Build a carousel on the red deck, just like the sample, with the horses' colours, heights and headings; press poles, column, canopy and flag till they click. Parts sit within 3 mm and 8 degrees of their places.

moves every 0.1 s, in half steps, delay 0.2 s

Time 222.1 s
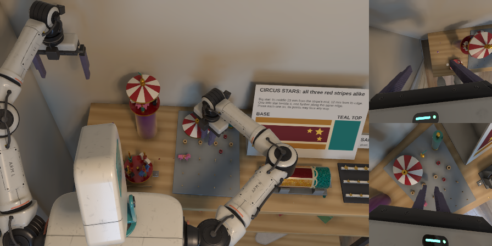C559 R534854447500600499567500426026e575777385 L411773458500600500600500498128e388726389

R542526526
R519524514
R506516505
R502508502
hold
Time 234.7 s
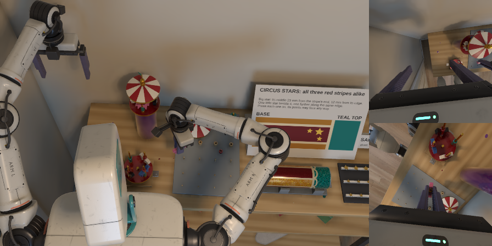C559 R500834424500600500445500584012e567759390 L411773458500600500600500498128e388725389

R460496476500406500500
R460500478500406500500
R462502482498406500500
R461502488500406500500
R459500490500406500500e468502517
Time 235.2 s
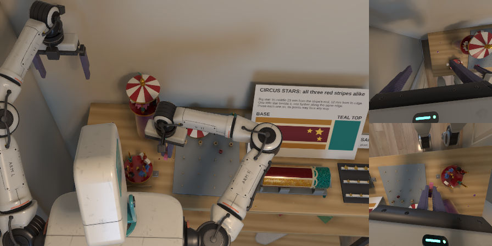C559 R489832418501600500400501510012e560760394 L411773458500600500600500498128e388725389

R459500492500406500500e464500517
R458500496500406502500e468504515
R460500500500406502500
R459500504500406500500
R457502508500406500500
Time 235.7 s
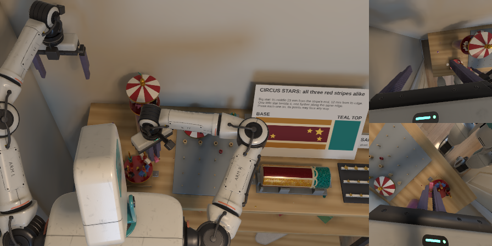C559 R478832416500600500430500429012e551761399 L411773458500600500600500498128e388726389

R455502510500406500500
R457500512500406500500
R456500516500406500500
R456500520500406500500
R458500522500408500500
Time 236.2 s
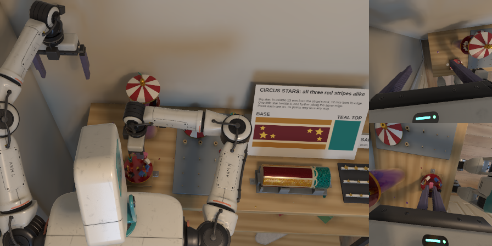C559 R466833419500600500511500401012e539764403 L411773458500600500600500498128e388726389

R464500519500422500500
R470500515500440502500
R483500510502464502500
R493500505502484500500
R498500502
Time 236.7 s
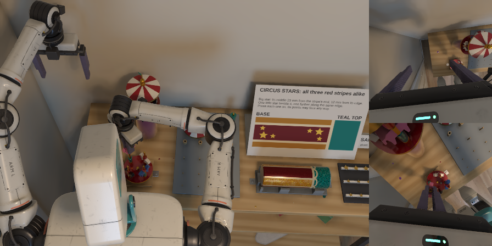C559 R458833424500600500568500427012e530766405 L411773458500600500600500498128e388726389

hold
hold
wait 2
R502512500
R502522500
R500528500
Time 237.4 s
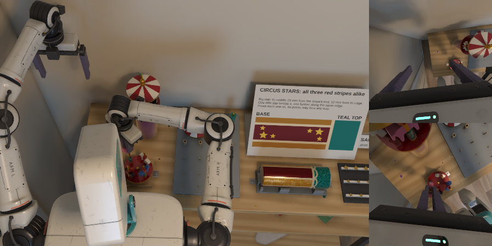C559 R457833424500600501569500428012e530767405 L411773458500600500600500498128e388726389

R500528500
R500532500
R500536500
R500544500
R500546500
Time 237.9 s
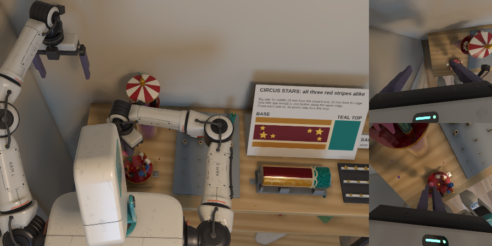C559 R457841424500600500569500428012e530771405 L411773458500600500600500498128e388726389

R500534500
R500520500500500500510
R500510500500500500508
R500504500
hold
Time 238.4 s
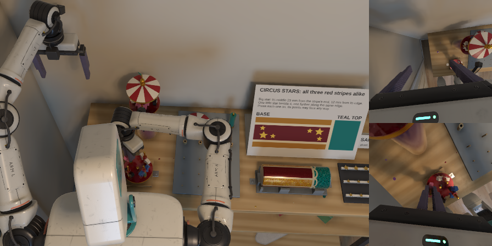C559 R458850424500600500569500428012e530775406 L411773458500600500600500498128e388726389

hold
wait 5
R500492500
R500482500
R500462500
R500444500500500500506
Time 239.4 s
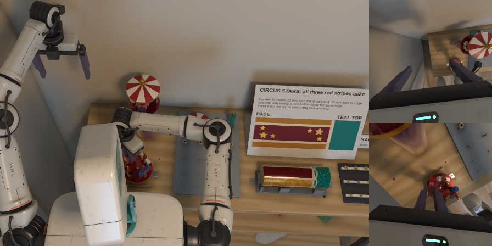C559 R457849424500600500569500428020e530774405 L411773458500600500600500498128e388726389

R500444500e500466498
R502456500500498500500e500470498
R514474503500496500500
R531490507500492500500
R561500512498482500500
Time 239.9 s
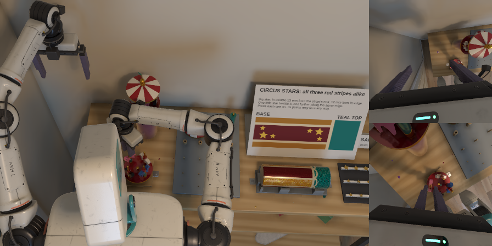C559 R458836424500600501570500429026e531767405 L411773458500600500600500498128e388725389

R587502517498474500500
R603506520500470500500
R608512521500468500500
R610522521500468498500
R608530521500468498500
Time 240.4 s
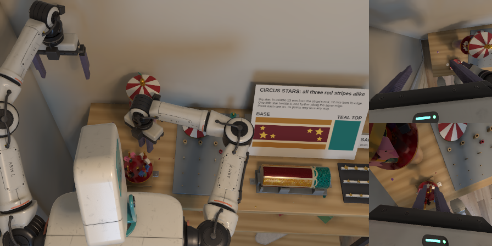C559 R479837428500600500583501445026e552769400 L411773458500600500600500498128e388726389

R608534521498468500500
R610536521498468498500
R610538523500468498500
R608538521500468498500
R610538521500468500500e548508459
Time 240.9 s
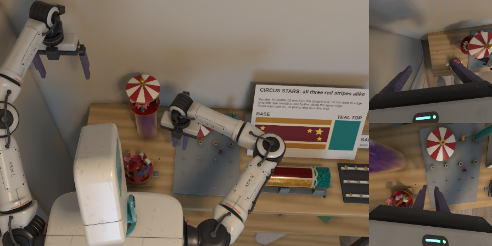C559 R509845434500600500596500473026e571774388 L411773458500600500600500498128e388725389

R608538521500468500500
R599536520500472498500
R583536516500476498500
R553532511502484498500
R527530507502492500500
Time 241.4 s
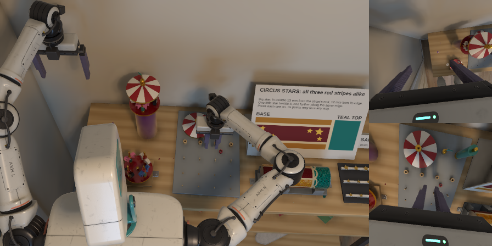C559 R537856439500600499600500500026e582778379 L411773458500600500600500498128e388726389

R510520503500496500500
R502510500
hold
hold
R500500500
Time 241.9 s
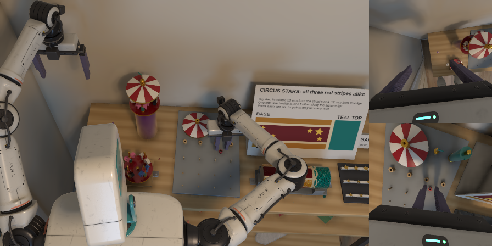C559 R543861440500600500600500507026e582779378 L411773458500600500600500498128e388726389

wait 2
R500504500
R500508500
R500518500
R500526500
R498522500
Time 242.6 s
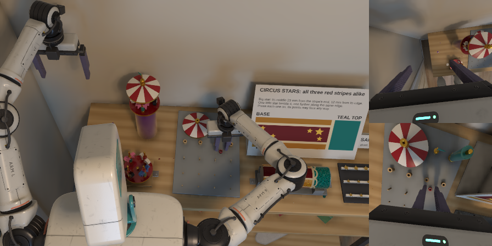C559 R543863440500600500600500507026e582780378 L411773458500600500600500498128e388726389

R498514500
hold
hold
R500500500500500500474
hold
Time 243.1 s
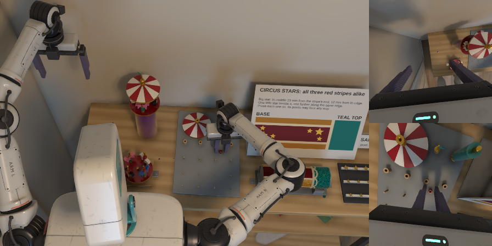C559 R543867440500600500600500507026e582782378 L411773458500600500600500498128e388726389

hold
hold
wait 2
R500492500
R498482500
R496460498
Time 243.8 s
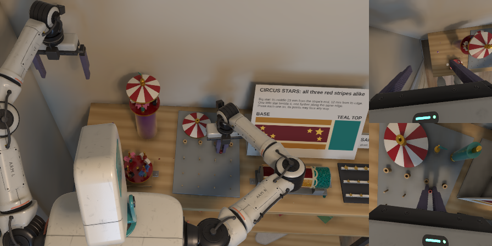C559 R543866440500600500600500507013e582781378 L411773458500600500600500498128e388726389

R490438495500504500500
R469422487500510500500
R442414476500518500500
R417414468498524500500e480460522
R401420466498530500500
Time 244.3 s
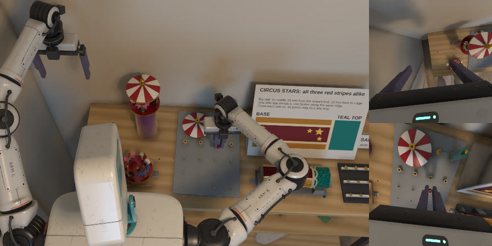C559 R536849437500600501600500499013e582775378 L411773458500600500600500498128e388726389

R395442468498532500500
R392466469498532500500
R392486471500532500500
R392494477500532502500
R389498481500532502500
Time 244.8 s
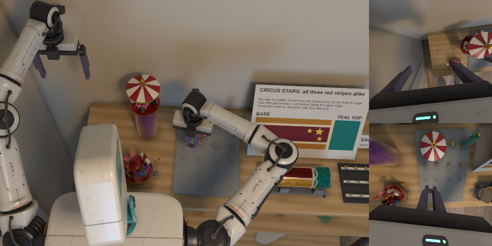C559 R508836429501600500595499470013e570768389 L411773458500600500600500498128e389726389

R389502485500532502500
R389502487502532502500e414490542
R390502491502532502500e412490536
R392500495500532502500e405492531
R398500498500530502500e409498523
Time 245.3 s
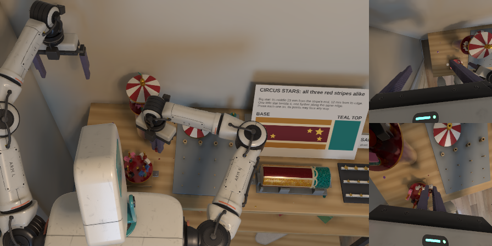C559 R477836425501600500582499443013e548766401 L411773458500600500600500498128e389726389

R420500500502522502500
R446502501502516502500
R472500501
hold
hold
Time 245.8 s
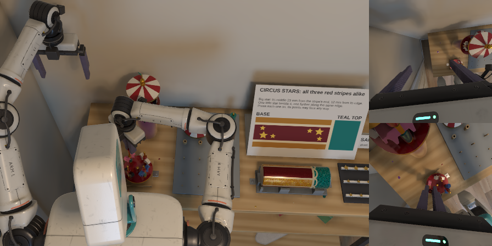C559 R458836425500600500570500428013e531766405 L411773458500600500600500498128e389726389

hold
hold
R502508502
R502518502
R502522500
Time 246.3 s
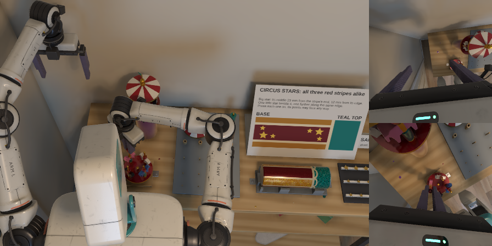C559 R458836425500600500570500429013e531767405 L411773458500600500600500498128e388726389

R500524500
R500532500
R500536500
R500530500
R500520500500500500510
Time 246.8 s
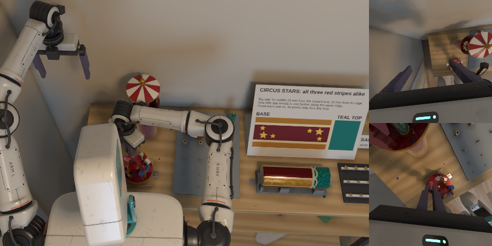C559 R459844425500600500570500429013e531771405 L411773458500600500600500498128e388726389

R500510500500500500509
R500502500
hold
hold
hold
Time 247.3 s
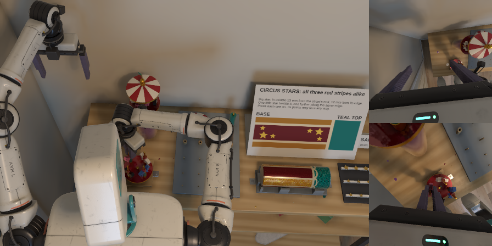C559 R459847425500600500570500429023e531772405 L411773458500600500600500498128e388726389

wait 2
R500492500
R500480500
R500462500
R500452500
R504460498500502500500
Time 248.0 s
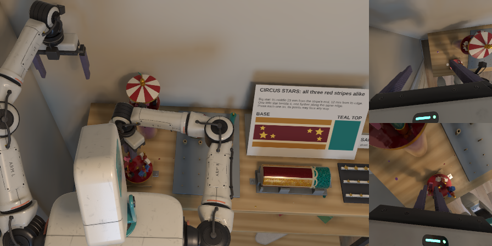C559 R459842425500600500570500429022e531770405 L411773458500600500600500498128e388726389

R512476497500502500518
R537490494500506498500
R565496490500512498500
R592500489502516498500
R607502490502518496500
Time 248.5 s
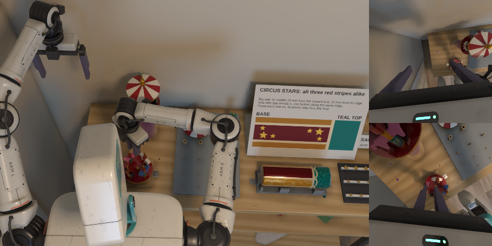C559 R466836424501600501566500425033e539766404 L411773458500600500600500498128e388726389

R613504495500518496500
R610504503500518496500
R605504510500520496500e579494457
R603504516500520496500
R600502524502520496500
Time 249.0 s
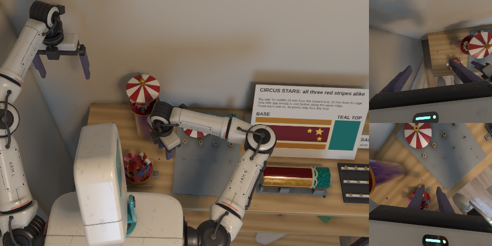C559 R496837423503600502552500415040e563766394 L411773458500600500600500498128e388726389

R597502532503520494500
R593504539501520494500
R588504547501518494500
R585504553500518496500
R584502561502520496500
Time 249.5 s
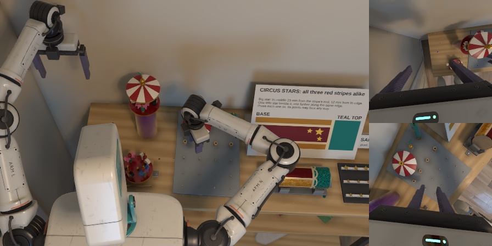C559 R522838432508600503536500407040e576767384 L411773458500600500600500498128e388726389

R580502568503520494500
R575504576503518494500
R572504583502518496500
R568504587502520496500
R558502584503518494500
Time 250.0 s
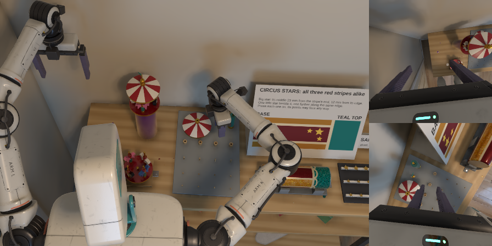C559 R544839451511599501518499402040e574769386 L411773458500600500600500498128e388726389

R547502577503514494500
R529504553502508496500
R511504527502504498500
R503502512
hold
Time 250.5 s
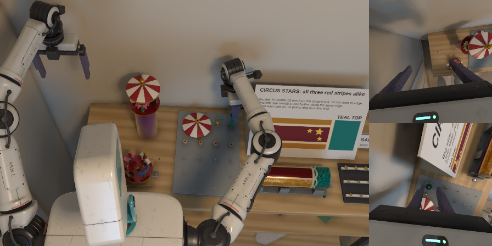C559 R555839467514599500506499400040e563770394 L411773458500600500600500498128e388726389

hold
R500502500
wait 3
R498502500
R498508500
R500524500
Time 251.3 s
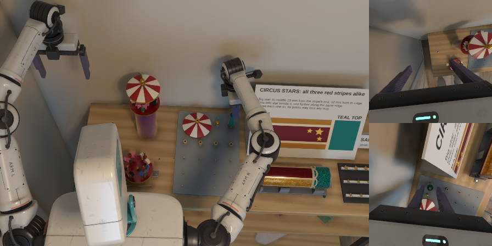C559 R555840468514599501506500400040e563771394 L411773458500600500600500498128e388726389

R500540500
R500548502
R500548502
R500536500
R500520500
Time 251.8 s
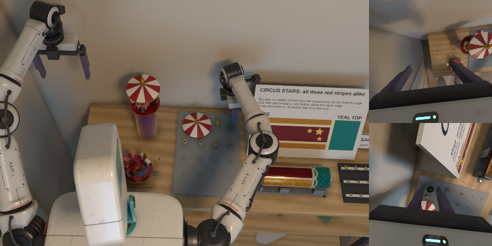C559 R555849468514599501506500400040e562775395 L411773458500600500600500498128e388726389

hold
hold
R500498500500500500460
hold
hold
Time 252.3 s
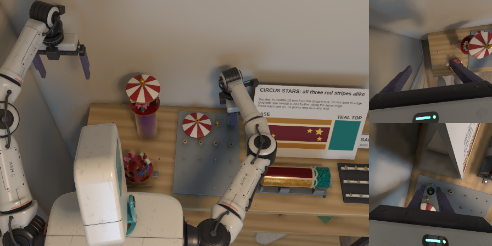C559 R555853468514599501506500400040e562777395 L411773458500600500600500498128e388726389

hold
hold
hold
R500496500
R500488500
R500470500
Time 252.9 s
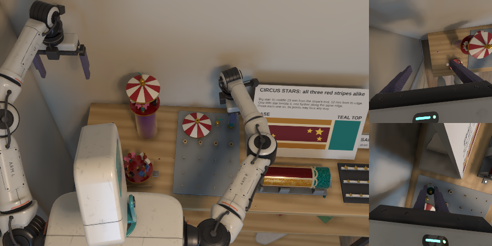C559 R555852468514599501506500400022e562776395 L411773458500600500600500498128e388726389

R496452496
R486440481e517464488
R471434463e528460479
R453432443e533460473
R437434429
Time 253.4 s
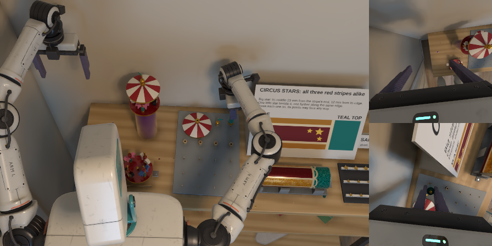C559 R552839464514599501506501400022e566769392 L411773458500600500600500498128e388726389

R427438423
R423446424
R421462428
R418480434
R416492437
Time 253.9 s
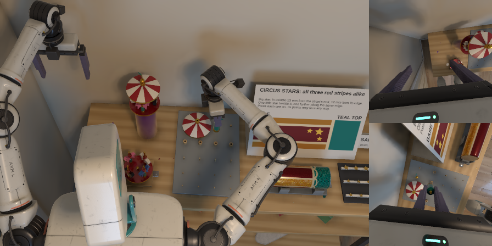C559 R532824445515599502506501400022e572761387 L411773458500600500600500498128e389726389

R411498441
R411500445
R408502451
R406502457e449486529
R404500458
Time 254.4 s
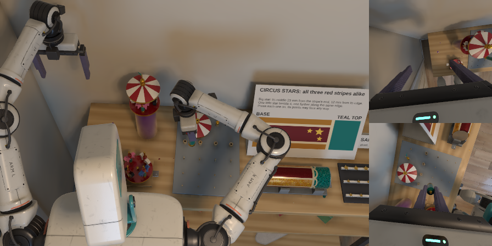C559 R509823429515599501506500400022e564759392 L411773458500600500600500498128e389726389

R401500462
R401500468
R398500474
R398502476
R407504481
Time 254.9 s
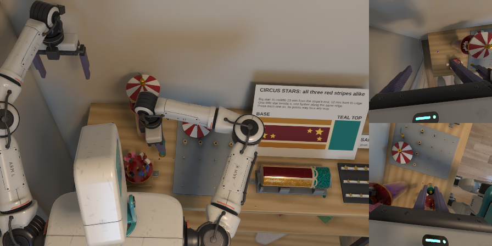C559 R482823420515599500506500400022e544757400 L411773458500600500600500498128e388726389

R423510486
R450528493
R478548498
R494560501
R498562500
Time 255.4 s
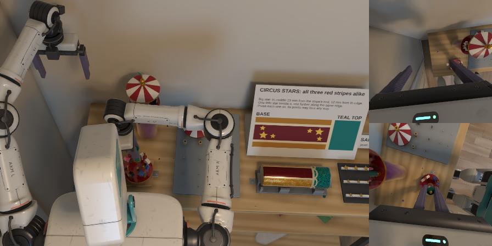C559 R464829417514599500506500400022e529759404 L411773458500600500600500498128e388726389

R498546500
R500524500
R500508500
R502502500
hold
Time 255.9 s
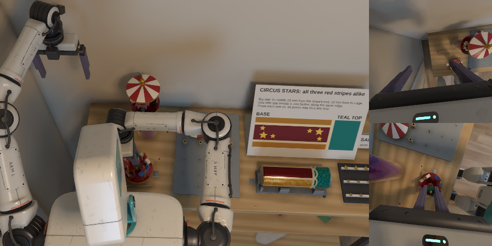C559 R464839417514599501506500400022e528765405 L411773458500600500600500498128e388726389

hold
R500506500
R502514500
R502516500
R500516500
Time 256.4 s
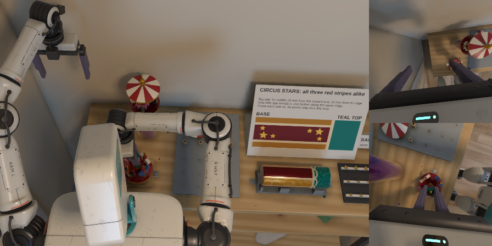C559 R464841417514599501506500400022e529765405 L411773458500600500600500498128e388726389

R498516500
R500516500
R500516500
R500516500
R500522500
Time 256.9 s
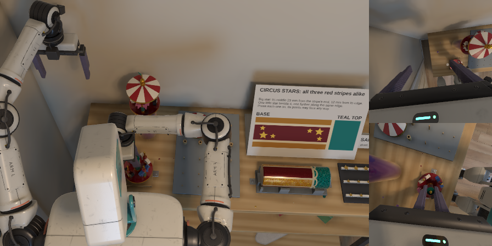C559 R464845417514599501506500400022e528767405 L411773458500600500600500498128e388726389

R500528500
hold
R502524500
R502508500
R500494500
R500490500
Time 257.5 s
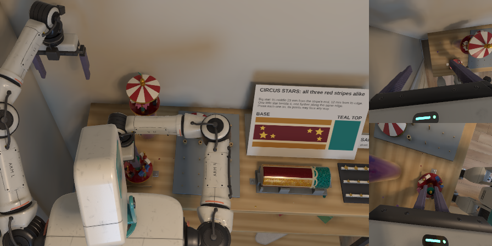C559 R464845417514599501506500400022e528768405 L411773458500600500600500498128e388726389

hold
hold
hold
hold
R500502500
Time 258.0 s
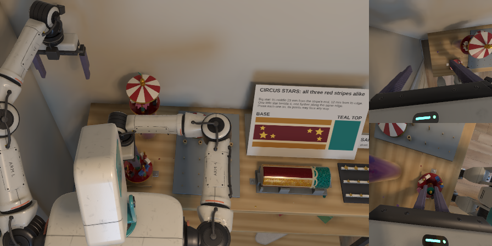C559 R464844417514599501506500400022e528767405 L411773458500600500600500498128e388726389

R500508500502500500510
hold
R500502500500500500500
hold
hold
hold
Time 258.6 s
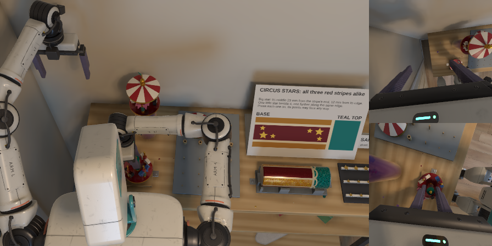C559 R464845417514599501506500400032e529767405 L411773458500600500600500498128e388726389

R500492500
R500480500e500482498
R500464500
R500454500
R500464500
R504482500500498500500
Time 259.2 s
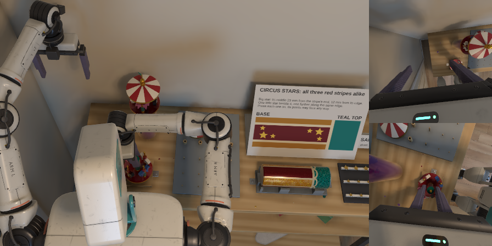C559 R464839417514599501506500400032e529763405 L411773458500600500600500498128e388726389

R516492504500492500500
R529498509500486502500
R557502518500472502500
R580504526498458504500
R591508535498450504500
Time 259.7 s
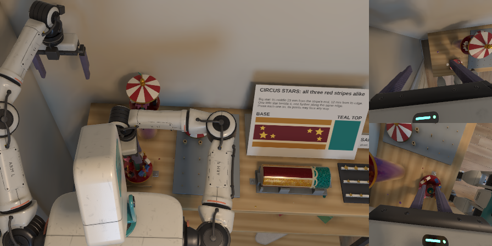C559 R469835418513599502515501401032e536762403 L411773458500600500600500498128e388726389

R590514543498448504500
R586520549498448504500
R581520554496448504500
R576520562496446502500
R572522565496446502500
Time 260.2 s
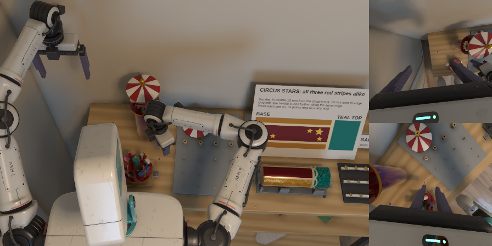C559 R493839429506600505558500419032e559767396 L411773458500600500600500498128e388726389

R565522571498446502500
R559520578498446502500
R554520584496446502500
R548520587496448502500
R538520586498452502500
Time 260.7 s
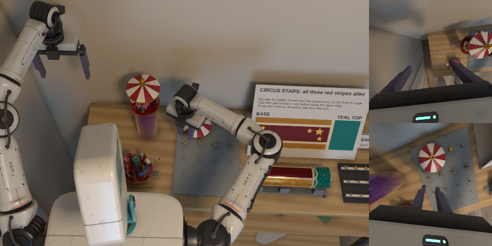C559 R511844449502600503590500457032e563772394 L411773458500600500600500498128e388726389

R531520577498458500500
R519520552500470498500
R507520529502484498500
R501518512
R498514504
